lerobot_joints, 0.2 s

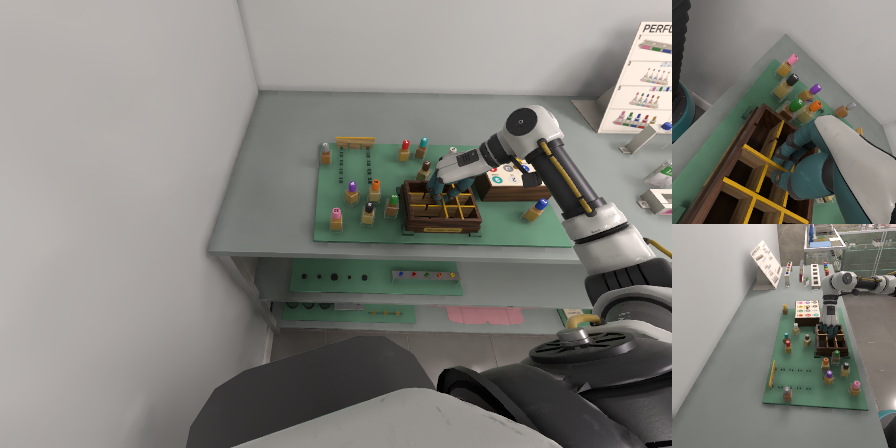R joints 15 58 98 93 -87 -60, 427 -397 61, 4 2 -100, 33 94 3, 0, tips 15 39 125, 24 54 125, 6 54 126, -10 42 58, -22 41 52. Torso joints 349. Base. Camera 79 -26 579, 55 -16 -82, -28 -96 1
{"j1.pos": 14.9, "j2.pos": 57.7, "j3.pos": 98.1, "j4.pos": 92.8, "j5.pos": -87.0, "j6.pos": -60.1, "grip.pos": 0, "thumb_x.pos": 14.6, "thumb_y.pos": 38.8, "thumb_z.pos": 124.9, "index_x.pos": 23.8, "index_y.pos": 53.5, "index_z.pos": 125.4, "middle_x.pos": 6.3, "middle_y.pos": 54.1, "middle_z.pos": 125.6, "ring_x.pos": -10.3, "ring_y.pos": 42.4, "ring_z.pos": 57.6, "little_x.pos": -21.8, "little_y.pos": 41.0, "little_z.pos": 52.4, "t1.pos": 348.9, "forward.pos": 0.0, "left.pos": 0.0, "turn_left.pos": 0.0}

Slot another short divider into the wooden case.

{"j1.pos": 14.6, "j2.pos": 57.3, "j3.pos": 97.7, "j4.pos": 92.4, "j5.pos": -86.8, "j6.pos": -60.6, "grip.pos": 0, "thumb_x.pos": 15.7, "thumb_y.pos": 47.2, "thumb_z.pos": 121.6, "index_x.pos": 22.8, "index_y.pos": 49.4, "index_z.pos": 123.9, "middle_x.pos": 5.9, "middle_y.pos": 49.6, "middle_z.pos": 123.5, "ring_x.pos": -10.6, "ring_y.pos": 41.8, "ring_z.pos": 57.1, "little_x.pos": -21.2, "little_y.pos": 40.1, "little_z.pos": 53.0, "t1.pos": 348.9, "forward.pos": 0.1, "left.pos": 0.1, "turn_left.pos": 0.0}
